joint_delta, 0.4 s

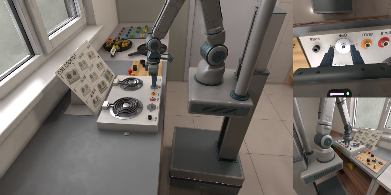R joints -19 11 -2 140 1 29 13, 359 93 86, 0 0 -100, -6 100 0, 42. Torso joints 483. Base. Camera 214 989 668, 17 -78 -60, -98 -18 -4

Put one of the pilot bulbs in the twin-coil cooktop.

R625448448481505572280484 B500500500
